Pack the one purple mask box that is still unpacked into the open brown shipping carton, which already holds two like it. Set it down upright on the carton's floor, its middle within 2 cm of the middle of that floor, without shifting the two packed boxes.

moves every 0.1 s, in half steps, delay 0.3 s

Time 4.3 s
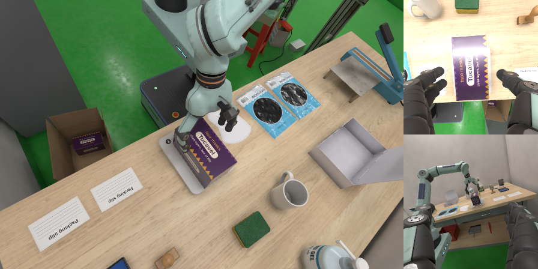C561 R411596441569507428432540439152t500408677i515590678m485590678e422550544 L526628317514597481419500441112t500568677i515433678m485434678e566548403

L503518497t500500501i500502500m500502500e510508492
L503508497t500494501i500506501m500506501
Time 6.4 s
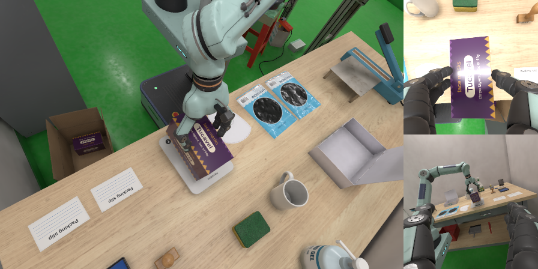C561 R411596441569507428432540439152t500408677i515590678m485590678e422550544 L522627318514597481419500442085t500556677i515453678m485444678e566549402

L402500546500528500500
L404498545500532500500
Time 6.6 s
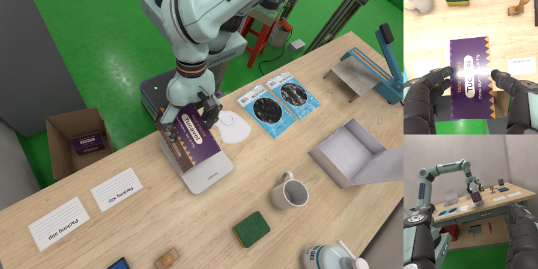C561 R411596441568507427432540439152t500408677i515590678m485590678e422550544 L512624323513597480416500446084t500555677i515453678m485445678e564548402

L406500545501536502500
L407502542501538502500e477514478
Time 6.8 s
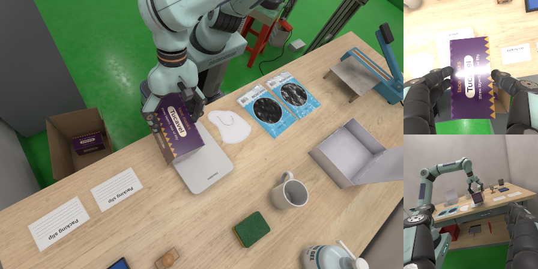C561 R411596441568507427432540439152t500408677i515590678m485590678e422550544 L501624328512597479412500453084t500555677i515453678m485445678e562549400

L409506543501538502500e475518473
L407508544501536502500
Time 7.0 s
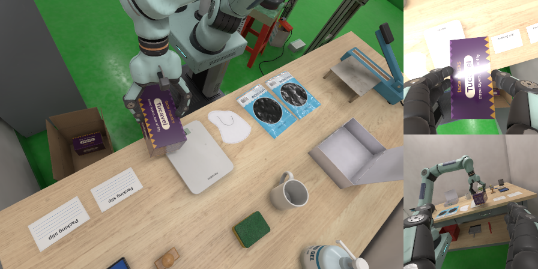C561 R411596441568507427432540439152t500408677i515590678m485590678e422550544 L491624333509597477406501465084t500555677i515453678m485445678e559550399

L407510544501536502500
L409514543500538500500
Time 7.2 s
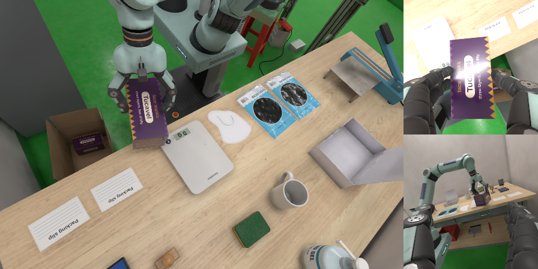C561 R411596441568507427432540439152t500408677i515590678m485590678e422550544 L481625337506597477402500479084t500555677i515453678m485445678e556551396

L409516541500538500500
L410518541501538502500e456528471
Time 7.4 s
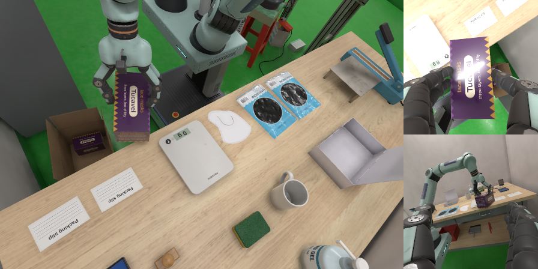C561 R411596441568507427432540439152t500408677i515590678m485590678e422550544 L471626342502597476400500492084t500555677i515453678m485445678e553553394

L411522543501536502500e453530470
L412526540499536503500e448530474
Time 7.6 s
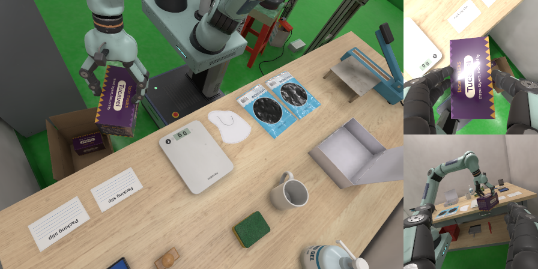C561 R411596441568507427432540439152t500408677i515590678m485590678e422550544 L461628347499597476400501506084t500555677i515453678m485445678e548555391

L410528541499538503500e446532479
L413532542501538502500e442534480
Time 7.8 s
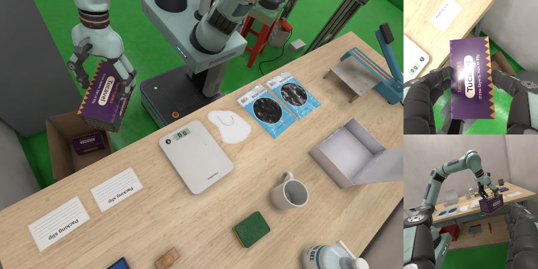C561 R411596441568507427432540439152t500408677i515590678m485590678e422550544 L451630352496597477402501520084t500555677i515453678m485445678e542558388

L414534539501538502500e441534483
L416538539501538502500e439536484
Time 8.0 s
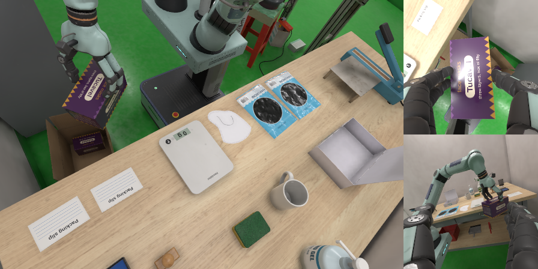C561 R411596441568507427432540439152t500408677i515590678m485590678e422550544 L442633356492597477406500533084t500555677i515453678m485445678e536561385

L418542538501536502500e438540486
L418544538501536502500e439542490
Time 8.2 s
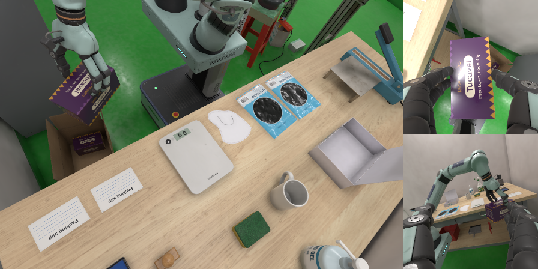C561 R411596441568507427432540439152t500408677i515590678m485590678e422550544 L432637361489597479411500546084t500555677i515453678m485445678e530565383

L420548537499538503500e438544493
L422550537498538501500e439546494
